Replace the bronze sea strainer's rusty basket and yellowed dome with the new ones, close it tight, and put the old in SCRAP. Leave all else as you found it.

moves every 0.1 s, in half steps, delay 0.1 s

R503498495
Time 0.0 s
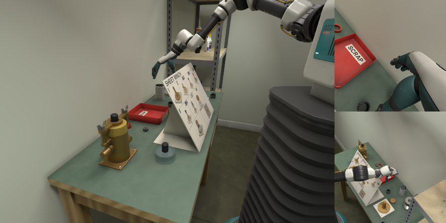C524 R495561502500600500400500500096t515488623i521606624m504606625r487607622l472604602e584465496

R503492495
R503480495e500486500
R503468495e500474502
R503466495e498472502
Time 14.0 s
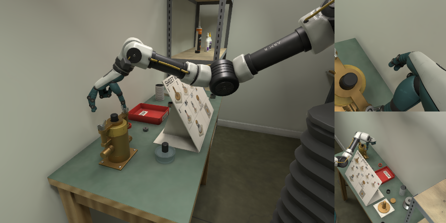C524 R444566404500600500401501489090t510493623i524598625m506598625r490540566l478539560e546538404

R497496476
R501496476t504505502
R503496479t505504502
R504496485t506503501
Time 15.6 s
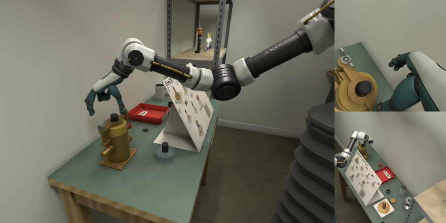C524 R446566396500600500401500489086t517498625i524598625m506598625r490540566l478539560e547541401

R525496507t500494499
R522496511t499494499
R518496516t498494499
R513494518t497496499
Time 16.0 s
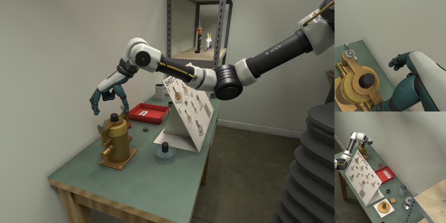C524 R450566398500600500401500489088t519495624i524598625m506598625r490540566l478539560e550543406

R509494521t496497499
R505496522t495498499
R499496520
R493496519t494499500
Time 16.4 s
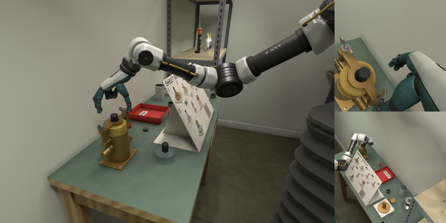C524 R451566401500600500401500489090t518493624i524598625m506598625r490540566l478539560e552542410

R488494516t494500500
R486496512t494502500
R483496506
R480496503t495505500
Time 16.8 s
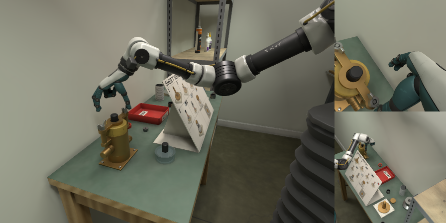C524 R449566404500600500401500489093t515491623i524598625m506598625r490540566l478539560e550540409

R481496497
R482496490t498506501
R486496484t500506502
R489494479t501506502
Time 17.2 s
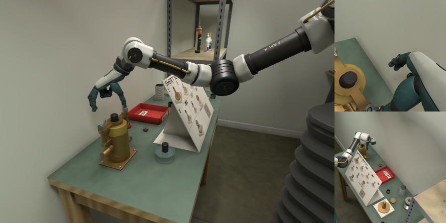C524 R445566404501600500401501489091t511493623i524598625m506598625r490540566l478539560e546538405

R493496477t503506502
R497496476t504506501
R503496475t505505501
R509498477t506504501
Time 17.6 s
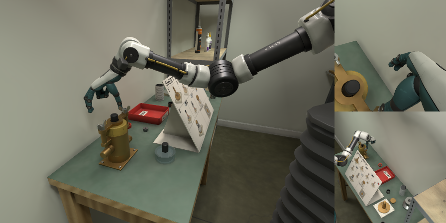C524 R443565401500600500401500489086t511497624i524598625m506598625r490540566l478539560e544538401

R515498478t506502501
R520496481t506500501
R524496485t506498500
R525496490t506495499
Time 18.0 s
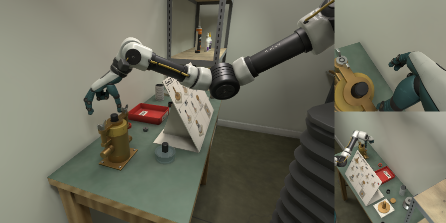C524 R445565397500600501401500489082t513502625i524598625m506598625r490540566l478539560e545540401

R526496498t505494499
R525496505t503493499
R523496509t502493499
R520496513t500492498
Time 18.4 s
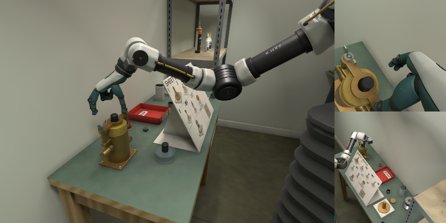C524 R448565397500600500401500489083t518501625i524598625m506598625r490540566l478539560e549542404

R517494518t498492498
R511496519t496494499
R505496522t495495499
R499496522t495497499
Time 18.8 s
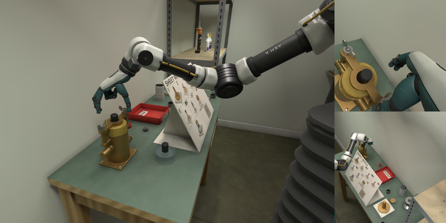C524 R451565400500600500401500489089t520494624i524598625m506598625r490540566l478539560e551542409

R495496521t494498499
R490496518t493499499
R488496514t493501500
R483494508t494502500
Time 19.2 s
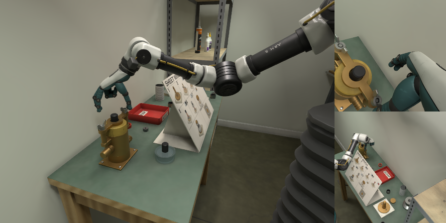C524 R450565403501600500401501489092t518491623i524598625m506598625r490540566l478539560e551541410

R480494503t495504501
R482496499t496505501
Rt497506501
R498496498t499507501
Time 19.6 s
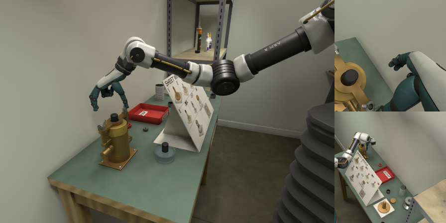C524 R446565405500600500401500489093t512491623i524598625m506598625r490540566l478539560e547539407

Rt500507502
Rt501507502
Rt502506501
hold
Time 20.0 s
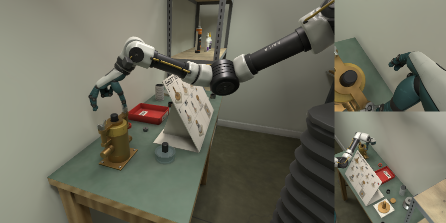C524 R446565405500600500401500489088t512495624i524598625m506598625r490540566l478539560e547539406

R501498496t503504501
R495496493
R488496488t503503501
R487496482t503503501
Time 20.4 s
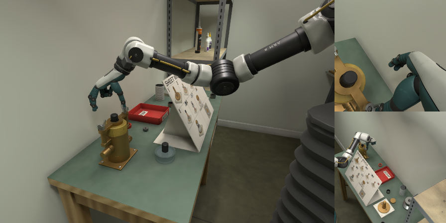C524 R446565404500600500401500489087t513496624i524598625m506598625r490540566l478539560e547539406

R489496477t503503501
R495496477t504503501
R501496476
R507496475
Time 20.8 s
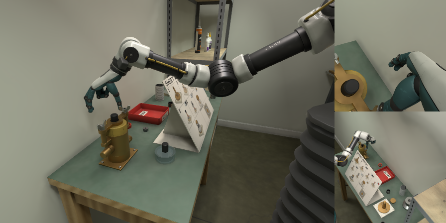C524 R443565401500600500401500489086t513497625i524598625m506598625r490540566l478539560e544538402

R513496476t505501500
R517496479
R520496483t505498499
R523496489t505496499
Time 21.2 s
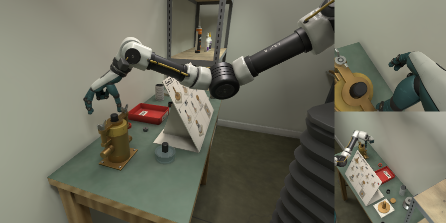C524 R445565397500600501401500489082t514501625i524598625m506598625r490540566l478539560e545540401

R525496494t504494499
R526496500t503493499
R525496507t501493499
R522496511t500492499
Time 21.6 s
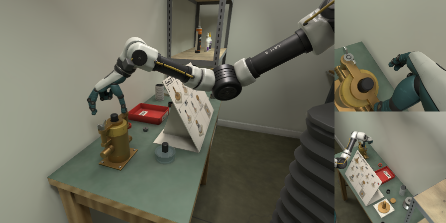C524 R448565396500600500401500489083t518500625i524598625m506598625r490540566l478539560e548542403

R518494516t498492499
R513496518t497494499
R509494521t496495499
R503492522t495497499
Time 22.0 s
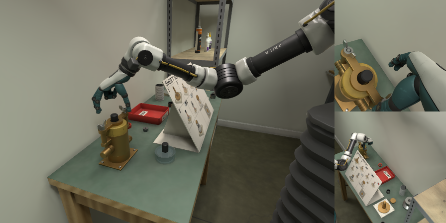C524 R451565399500600500401500489089t520494625i524598625m506598625r490540566l478539560e551542408

R499488520t494498499
R493486519t494500499
R488484518t493501499
R486486512t494502500
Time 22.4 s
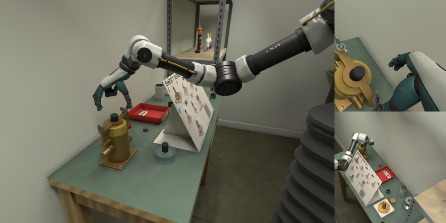C524 R451564403500600500401500490092t517491624i524598625m506598625r490540566l478539560e551540410

R483490506t495504500
R480496499t499504501
R481496493t502503501
R482496488t503501501
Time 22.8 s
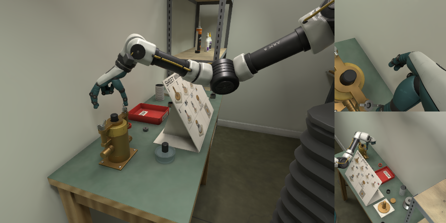C524 R446563405500600500401500489089t512495624i524598625m506598625r490540566l478539560e547538408

R486496484
R491496481
R495494478
R501496478
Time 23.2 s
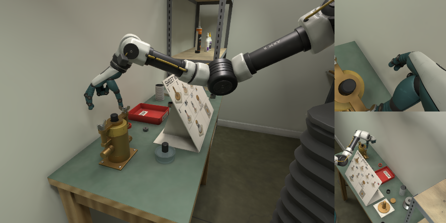C524 R443563403500600500401500489088t514495624i524598625m506598625r490540566l478539560e544537403

R503496477
R507496481
R508492487
R503478495
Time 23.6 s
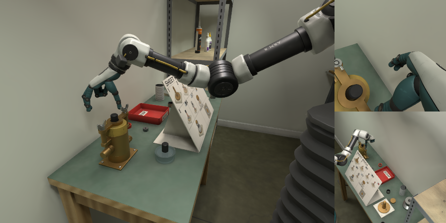C524 R443563398500600500401500489088t515495624i524598625m506598625r490540566l478539560e544538400

R504464499
R528462500
R561476502
R583502515
